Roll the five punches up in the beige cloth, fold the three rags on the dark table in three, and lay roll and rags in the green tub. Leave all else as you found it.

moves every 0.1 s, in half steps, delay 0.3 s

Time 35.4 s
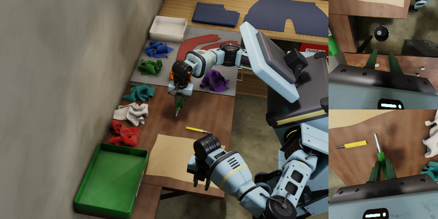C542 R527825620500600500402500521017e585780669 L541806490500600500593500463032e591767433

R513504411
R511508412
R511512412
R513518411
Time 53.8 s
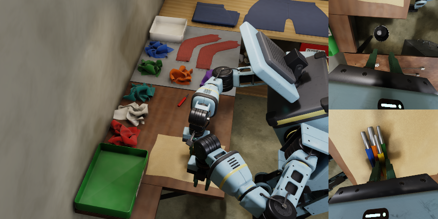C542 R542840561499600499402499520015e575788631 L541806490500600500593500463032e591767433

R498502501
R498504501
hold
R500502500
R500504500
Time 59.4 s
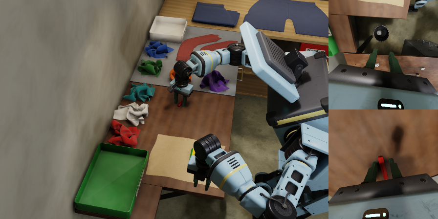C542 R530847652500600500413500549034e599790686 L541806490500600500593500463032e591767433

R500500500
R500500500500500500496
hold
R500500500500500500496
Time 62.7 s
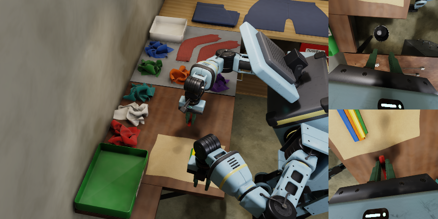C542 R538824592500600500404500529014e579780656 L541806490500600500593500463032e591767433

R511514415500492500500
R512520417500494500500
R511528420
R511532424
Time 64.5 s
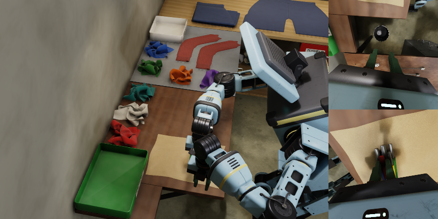C542 R544840549500600500402500521014e576787619 L541806490500600500593500463032e591767433

R500504500
R500504500
R500506500
R500506500
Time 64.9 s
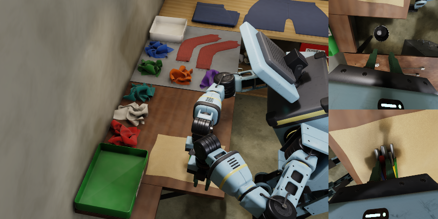C542 R544841549500600500402500521014e576787619 L541806490500600500593500463032e591767433

hold
R500500500
hold
hold
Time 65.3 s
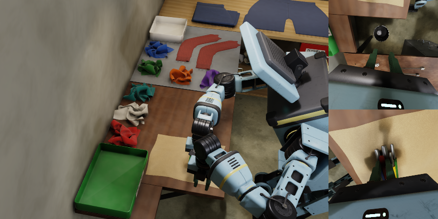C542 R544842549500600500402500521014e576788619 L541806490500600500593500463032e591767433

hold
hold
hold
hold
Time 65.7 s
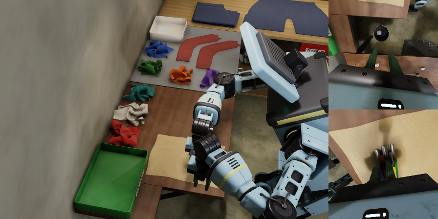C542 R544842549500600500402500521014e576788619 L541806490500600500593500463032e591767433

hold
hold
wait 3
R498500501500500500510
R500500500500500500504
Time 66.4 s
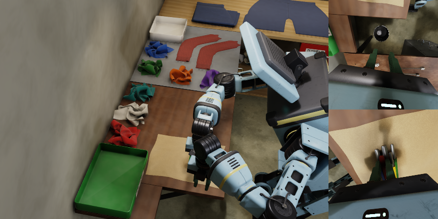C542 R544842549500600500402500521014e576788619 L541806490500600500593500463032e591767433

hold
hold
hold
hold
hold
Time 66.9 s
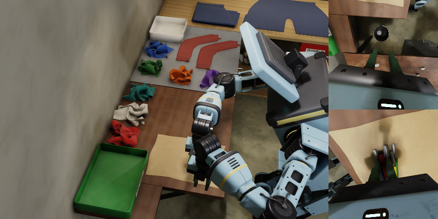C542 R544842549500600500402500521018e576788619 L541806490500600500593500463032e591767433

hold
hold
hold
hold
hold
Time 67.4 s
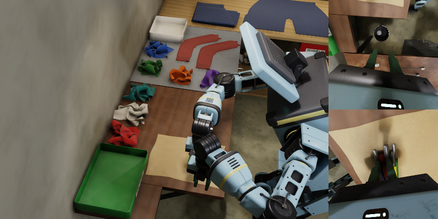C542 R544842549500600500402500521018e576788619 L541806490500600500593500463032e591767433

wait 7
R504482502 L503502501
R508464507 L505506501
R518450519 L512514505500498500500
R532448535500498500503 L518522510500496500500
R543458546 L524530518500494500500
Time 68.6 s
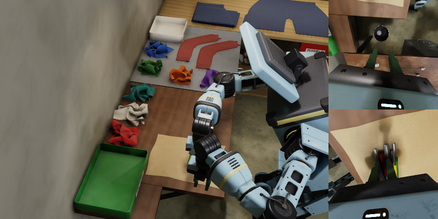C542 R545838549500600500402500521018e575786620 L542807490500600500593500463032e591767432

R551472551500500500503 L528534528500494500500
R555486554 L531540537500494500500
R556498556500500500503 L532542546500494500500
R551508551 L531542554500494500500
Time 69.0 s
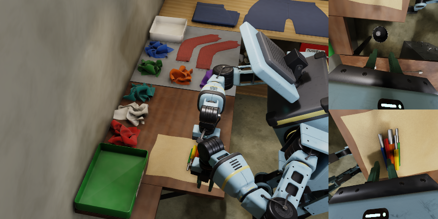C542 R554829558500600500402500520024e575783632 L547813494500600500594500466032e592769432

R546514547 L530544559500494500497
R540522541 L527546558501494502500
R535526535 L527546558503492501500e461500528
R528528528 L524548558502492499500
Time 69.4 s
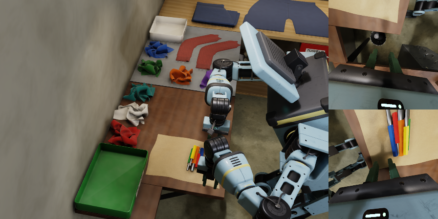C542 R564830568499600500402499520027e576784642 L553821504500600500595500470032e589770434

R523530524 L521550555500494500500
R516530516 L517550548500494500500
R509528511 L512544537
R505522504 L507534524503496501500
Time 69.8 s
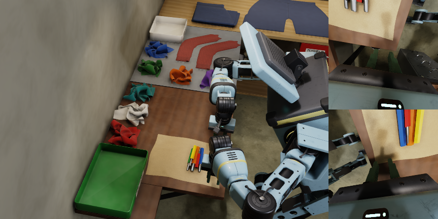C542 R571835575499600500402500520027e578788651 L558831516500600500597500476029e580770440

R503516501 L503526517
R500508500 L502514508500498500500
R500504500
hold
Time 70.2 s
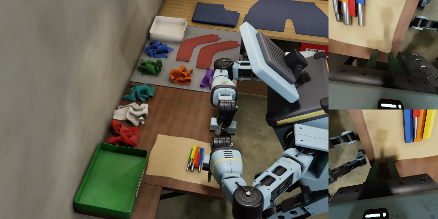C542 R573841577500600500402500520027e580792654 L561841523500600501598500479029e572775447

L500500500
R500502500 L500502500
R500512500 L503512501
R503522501 L503520501
R503522501 L503522501
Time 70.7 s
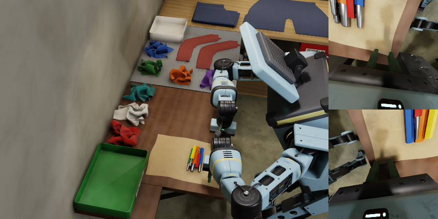C542 R573841577500600500402500520027e580792654 L561841524500600500598500480029e571775448

R503516501 L504516500
R502508499 L503508501
hold
L500500500
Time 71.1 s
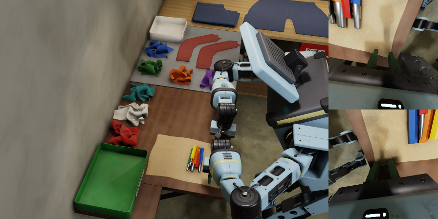C542 R573845577500600500402500520027e581795654 L561845524500600500598500480029e571777448

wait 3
R500502500 L500502500
R500504500 L499504498
R500506500 L501506497
R500508500 L501506497500500500497
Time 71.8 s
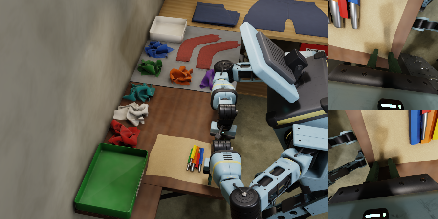C542 R573846577500600500402500520027e581795654 L562846524500600500598500480029e571777448

L499506498500500500496
hold
L499506498500500500503
hold
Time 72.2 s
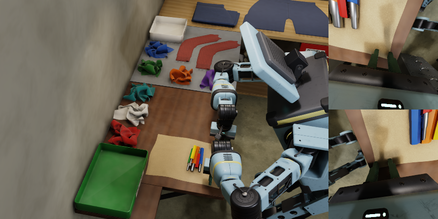C542 R573846577500600500402500520027e581795654 L562846524500600500598500480025e571777448

hold
L499506498
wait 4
R498508501500500500497 L499506498498500501495
L497506499
R497506502500500500495 L495506499500500500493
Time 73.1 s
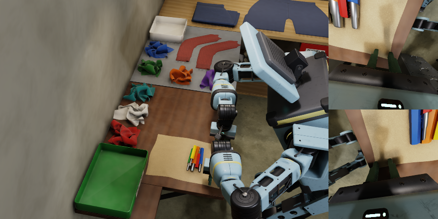C542 R573846577500600500402500520027e581795654 L562846524500600501598500480028e571777448

R495506503 L495506499500500500496
R494506501501500502496 L496506500500500500494
R494506501 L496506500
R494506501500500500496 L493506500500500500496
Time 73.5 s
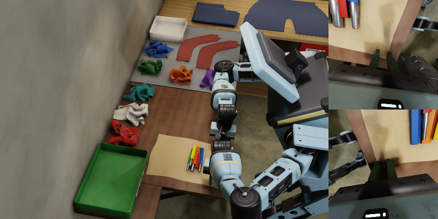C542 R573846577500600500402500520020e581795654 L562846524500600500598500480022e571777448

L493506500
R495506503500500500497 L494506501500500500497
R495506503 L494504501
R495506503500500500497 L494506501500500500497
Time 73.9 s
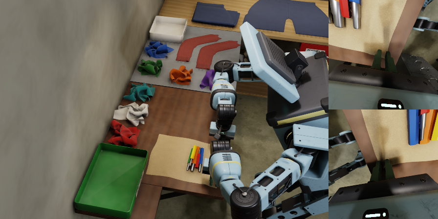C542 R572846577500600500402500520012e581795654 L561846524500600500598500480012e571777448

R494506501 L494506501
R494506501500500500497 L496506500498500501497
L495506499
R495506503 L495506499500500500500
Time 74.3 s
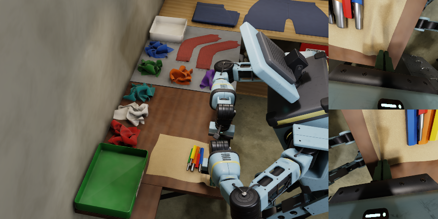C542 R572846578500600499402500520002e581795654 L560846524501600500598500479003e571777448

R497506502500500500504
hold
hold
R498508501
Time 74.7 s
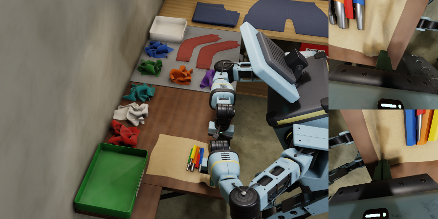C542 R571846578500600499402500520002e581795654 L559846524500600500598500479000e571777449

hold
hold
hold
hold
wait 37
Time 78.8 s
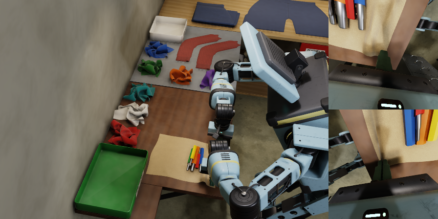C542 R571846578500600499402500520002e581795654 L559846524500600500598500479000e571777448

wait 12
L503506498
L510506497
L516506495
L519506496
L519506496
L516504495
